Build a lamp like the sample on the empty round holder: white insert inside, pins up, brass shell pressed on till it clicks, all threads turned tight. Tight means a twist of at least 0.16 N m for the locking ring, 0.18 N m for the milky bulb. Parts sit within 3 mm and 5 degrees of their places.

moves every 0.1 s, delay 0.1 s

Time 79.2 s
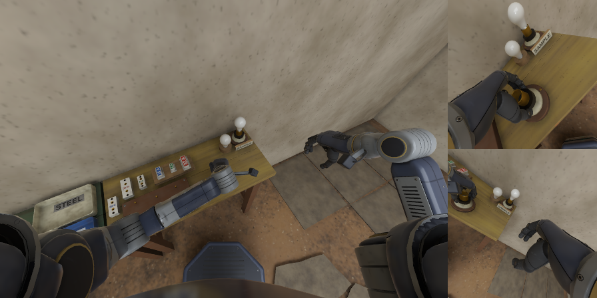C556 R577623323500600500459500591050t515514624i524579625m506579626r490540566l479539560e609605233 L500672330500600500505500400045t516485624i523425625m506425625r490459561l480461556e433628264 E500555

L500500499500549499500r500500497l500500498
L500500498500548499500
L500500498500545500500t502482497r499499498l500499498
L499500498499541500500
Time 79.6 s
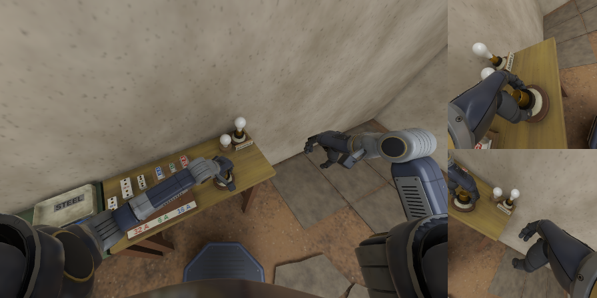C556 R577624323500600500459500591050t515514624i524579625m506579626r490540566l479539560e609605233 L501672330500600500435500424045t514485624i523426625m506425625r491460558l479461553e417621268 E500555

L499500498499539500500
L499500498499538500500r500499499l500499499
L499500498499538500500
L500499498499536500500
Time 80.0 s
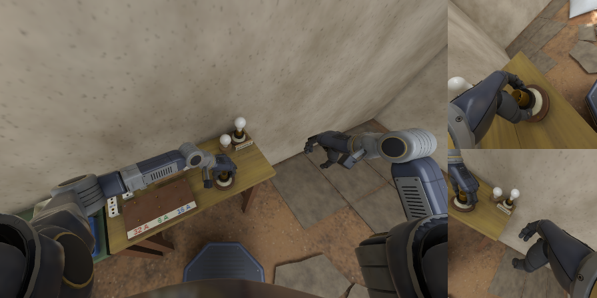C556 R577624323500600500459500591050t515514624i524579625m506579626r490540566l479539560e609605233 L500672330499600500403499474045t515485624i523425625m506425625r490459557l479459552e410605286 E500555

L500499498500531500500r500499499l500499499
L500499498500521499500
hold
hold
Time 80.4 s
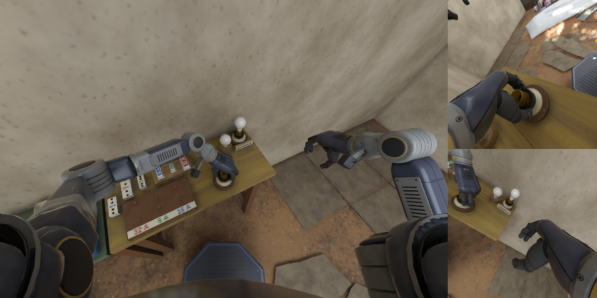C556 R577624322500600500459500591050t515514624i524579625m506579626r490540566l479539560e609605232 L500672329500600500402500519045t515485624i523425625m506425625r490458556l478458551e415602293 E500555

L500500498
L500500499500501501500t501472493i499513497m499514495r500500501l501500501
L500500499500505501500t503460488i498519495m499519493
L499500499500510500500t503459487i498519495m499520493r500499500
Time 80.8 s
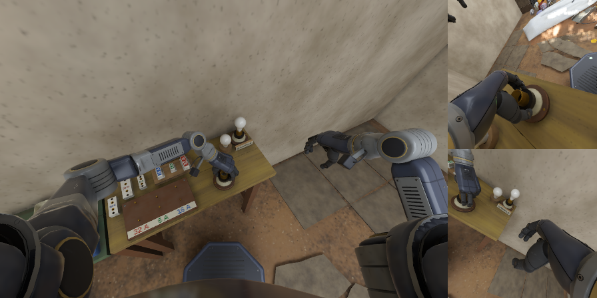C556 R577623322501600500459500591050t515514624i524579625m506579626r490540566l479539560e609605233 L501672330500600500402500522044t515485624i524426625m506425625r490458556l478458551e416602293 E500555

L499500499500515500500t503458486i498521495m500520493e512494511
L500500499500519500500l500500499
L500500498500521500500m500521493
L499500498500521500500
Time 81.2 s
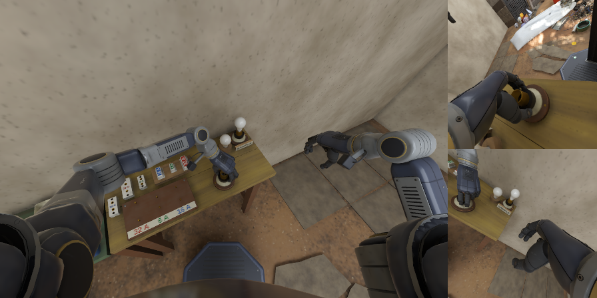C556 R577624323501600500459500591050t515514624i524579625m506579626r490540566l479539560e609605233 L501672330500600500411500545043t515484624i524426625m506426625r490457556l478458551e421600297 E500555

L499500498500521500500
L499500498500521500500
L499500498500521500500
L499500498500521500500e523491512
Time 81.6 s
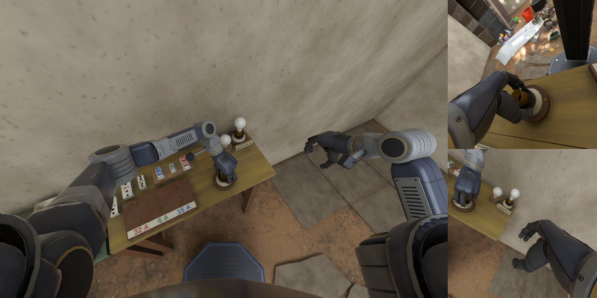C556 R577624322500600500459500591050t515514624i524579625m506579626r490540566l479539560e609605232 L500672329500600500429500571043t517484624i524426625m505426625r490457556l478458551e429598302 E500555

L499500498500518500500
L499500498500513501500t498457485m501519493
L498500498500507501500
L498500498500503500500
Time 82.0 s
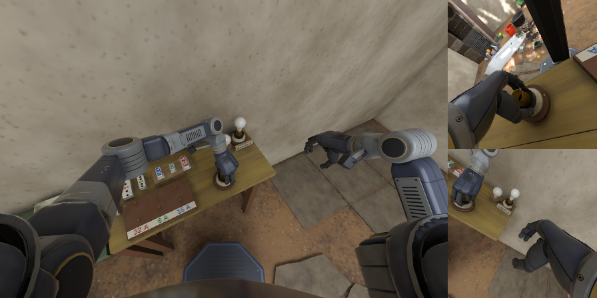C556 R577624322500600500459500591050t515514624i524579625m506579626r490540566l479539560e609605232 L500672329500600500446500584043t519485624i524426625m505427625r490457556l478458551e437595305 E500555

hold
Lt496458485
hold
L499500498500505500500
L499500498500509500500t495458485
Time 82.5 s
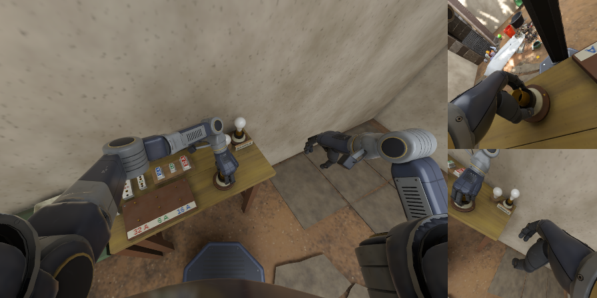C556 R577624322500600500459500591050t515514624i524579625m506579626r490540566l479539560e609605232 L500672329500600500448500585043t519484624i524426625m505427625r490457556l478458551e437595306 E500555

L499500498500507500500
Lt492458485
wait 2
Lt495478496i500511498m501510498
Lt501500500i500501500m500501500
Lt500501500i500498500m500499500
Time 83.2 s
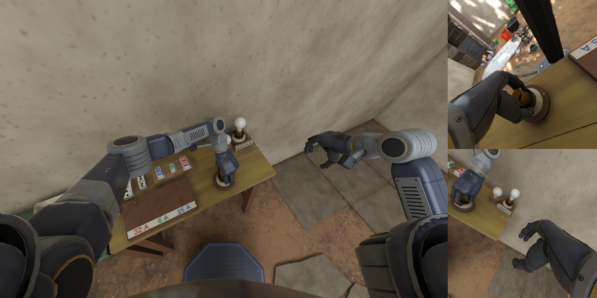C556 R577624322500600500459500591050t515514624i524579625m506579626r490540566l479539560e609605232 L500672329500600500453500588043t520485624i523426625m505427625r490457556l478458551e440594306 E500555

L498500499t499502500i500497500m500497500
L498498500500498500500t499502500i500496500m500496500
L499495499500494500500t498506500i500493500m500492500r500501502l500501501
L499491499500490500500t496512499i500485500m501485500r500502505l501503503
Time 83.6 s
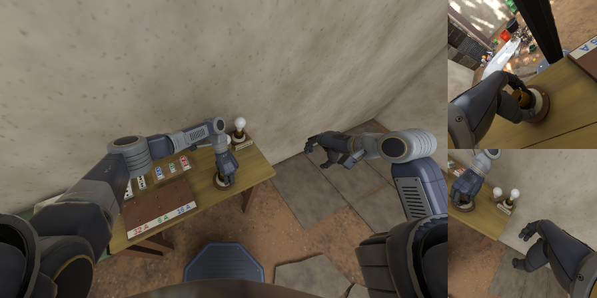C556 R577624322500600500459500591050t515514624i524579625m506579626r490540566l479539560e609605232 L500672329500600500453500588050t520488625i523423626m505424625r490457556l478458551e439594306 E500555

L499487499500486500500t496510500i500488500r500501504l500501504
L499486499500483500500t497505500r500503504l500501503e477498496
L499486499500482500500t498501500m501497500r500502504l500501506e476498495
L499485499500481500500t499499500e477500493
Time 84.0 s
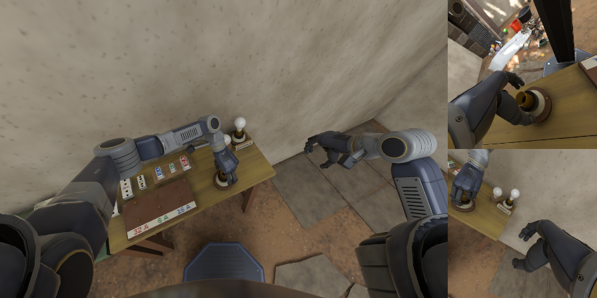C556 R577624322500600500459500591050t515514624i524579625m506579626r490540566l479539560e609605232 L500667329499600500436500577074t516499624i523409626m505410625r490459561l478460554e431594305 E500555

L499485499500481499500e478500492
L499486499501482499500r500500502
L499487500501482500500
L500488502500482500500
